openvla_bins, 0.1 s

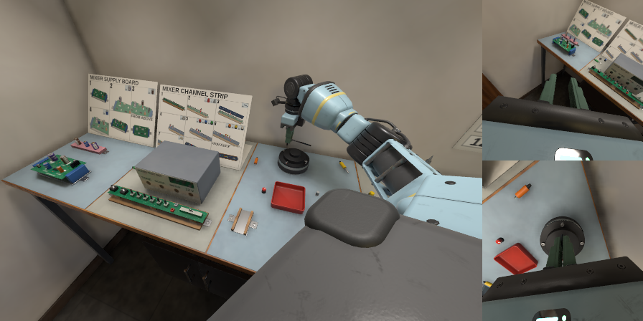R 192 -86 753, 1 77 64, 54 -55 64, 4. L -565 180 207, -29 -24 93, 95 -20 24, 25. Base. Head -40 40. Camera 533, 0 -77 -64

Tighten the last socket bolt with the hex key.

138 134 120 128 128 128 1 128 128 128 128 128 128 59 128 128 128 128 128
